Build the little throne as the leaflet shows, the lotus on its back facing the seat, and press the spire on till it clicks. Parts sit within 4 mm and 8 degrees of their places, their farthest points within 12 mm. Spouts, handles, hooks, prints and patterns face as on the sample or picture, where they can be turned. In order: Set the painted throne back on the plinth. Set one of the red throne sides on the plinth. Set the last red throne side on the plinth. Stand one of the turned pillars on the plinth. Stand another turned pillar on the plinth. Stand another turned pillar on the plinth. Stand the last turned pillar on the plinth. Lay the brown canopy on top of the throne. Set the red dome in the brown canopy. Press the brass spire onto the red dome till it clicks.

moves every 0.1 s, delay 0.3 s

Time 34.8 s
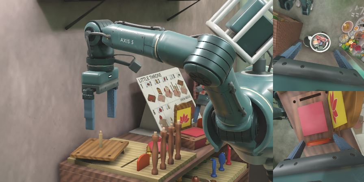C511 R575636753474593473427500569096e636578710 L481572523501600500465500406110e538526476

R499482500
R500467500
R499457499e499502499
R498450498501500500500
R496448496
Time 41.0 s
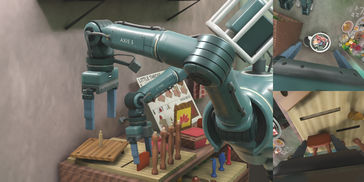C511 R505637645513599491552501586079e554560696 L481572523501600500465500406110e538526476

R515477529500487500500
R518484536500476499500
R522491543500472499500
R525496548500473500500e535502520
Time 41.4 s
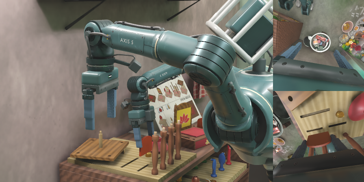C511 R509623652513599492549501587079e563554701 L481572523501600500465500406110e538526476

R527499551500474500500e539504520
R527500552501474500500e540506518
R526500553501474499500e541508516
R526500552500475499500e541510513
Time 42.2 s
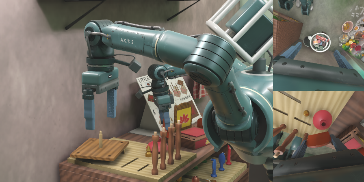C511 R531619692516599503476501597079e595560715 L481572523501600500465500406110e538526476

R521504542500473499500
R517507536500476500500
R513511528501486500500
R511516522
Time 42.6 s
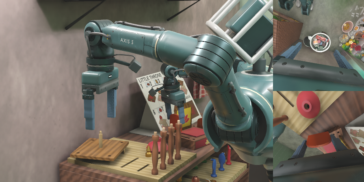C511 R542620713514599509441500581079e610565716 L481572523501600500465500406110e538526476

R507519514500499500500
R504518507
R501512502
hold
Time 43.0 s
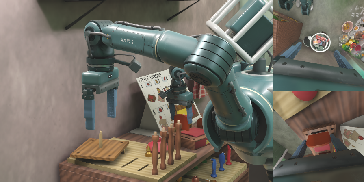C511 R547626724512598512428500569079e616569716 L481572523501600500465500406110e538526476

hold
hold
hold
R499503499
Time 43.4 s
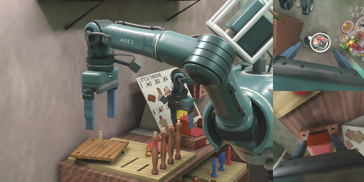C511 R548630725512599512428500569079e617569716 L481572523501600500465500406110e538526476

R499506499501500500500
R499508499
R499508500
R500509500
R500511500
R500515500
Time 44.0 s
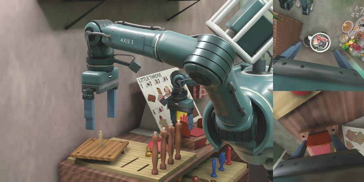C511 R548632725512598513428499569079e616570716 L481572523501600500465500406110e538526476

R500518501
R500514501
hold
hold
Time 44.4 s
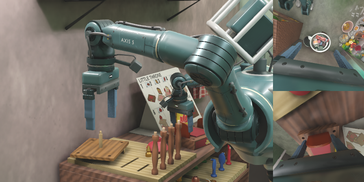C511 R547635724512598514428499569079e615570716 L481572523501600500465500406110e538526476

hold
R501503501
R501500501500500500517
R501499501
R500499500
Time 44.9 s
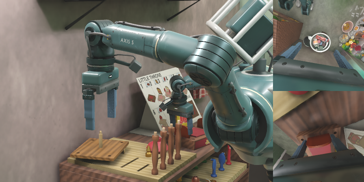C511 R547636725512598513428499569079e615570716 L481572523501600500465500406110e538526476

hold
hold
hold
R500491500
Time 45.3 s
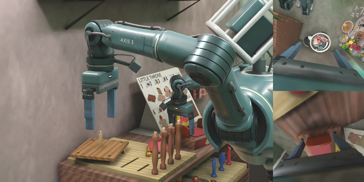C511 R547636725512598513428499569096e615570716 L481572523501600500465500406110e538526476

R500480500
R499466496
R498458489499498500460e501490499
R496458476498490501460
R494465462497481502460
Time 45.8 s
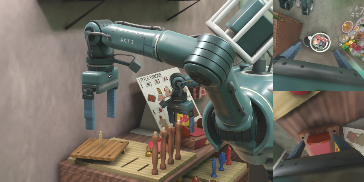C511 R547630725512598513428499569096e616569716 L481572523501600500465500406110e538526476

R493473452496476502460
R492478447495475502463
R492481445495476502500
R492482446495477501500
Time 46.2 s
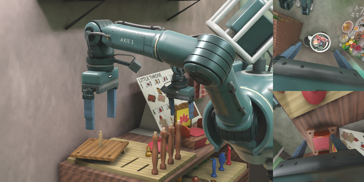C511 R545614713507599512416499555072e615566716 L481572523501600500465500406110e538526476

R492481445494476501500e479481498
R492483446494475501500
R494488453495478500500
R495496462495482500500
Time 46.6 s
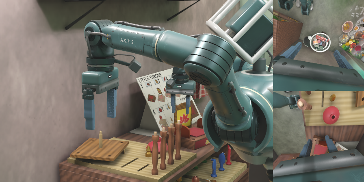C511 R542606690502600507403500522040e608560715 L481572523501600500465500406110e538526476

R496506475497490500500
R498513487
R499510495
hold
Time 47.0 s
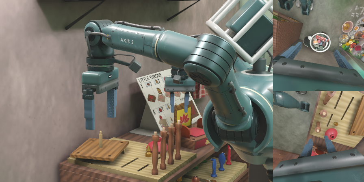C511 R539602671499600501400499493040e599555714 L481572523501600500465500406110e538526476

hold
hold
hold
R501508500499500500500
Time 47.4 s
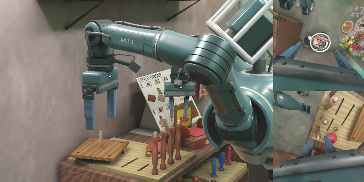C511 R538605669499600501400500492040e598556714 L481572523501600500465500406110e538526476

R501516500
R501523500
R500525500e501506502
R500523500500500501500e501505501
R500518500500500501460e501504501
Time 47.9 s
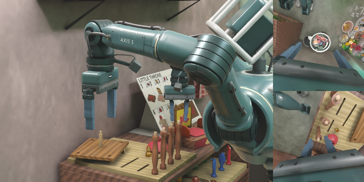C511 R539611669500600500400500492040e599558715 L481572523501600500465500406110e538526476

R500511500
R500505500
hold
hold
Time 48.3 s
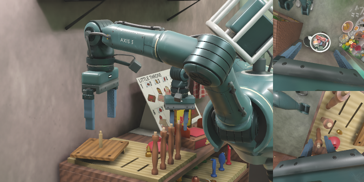C511 R538619669499600500400499492029e599560715 L481572523501600500465500406110e538526476

hold
R500491500
R500482501
R501473507
R503468515
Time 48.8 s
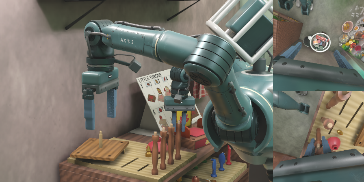C511 R539619669499600500400499492023e599560715 L481572523501600500465500406110e538526476

R506469524
R508472532
R510475541
R511477548
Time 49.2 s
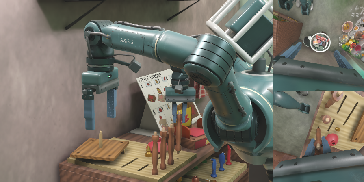C511 R540607673499600500400499492023e604559715 L481572523501600500465500406110e538526476

R513478552
R513480553
R513481553
R512481553
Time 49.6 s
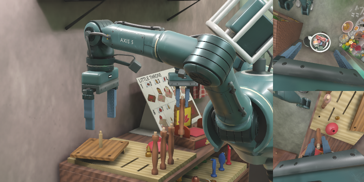C511 R544597691499600499400499492023e615563715 L481572523501600500465500406110e538526476

R511483549
R510485545e505495498
R510485543e506488497
R511482547e503483497
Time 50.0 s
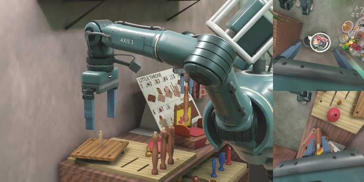C511 R551588713499600499400498492023e620565715 L481572523501600500465500406110e538526476

R512482549e500482497
R513482553e495479497
R513482553
R512481553
